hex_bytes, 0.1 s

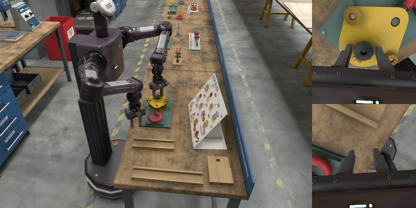R -126 979 1107, 0 100 0, -92 0 -40, 38. L 5 973 1390, 0 100 0, -81 0 -59, 50. Base. Camera 1920, -1 60 80, 100 1 0

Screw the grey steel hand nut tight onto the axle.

800800800800800800A6C7FA8018028107F06A5B2A800800800
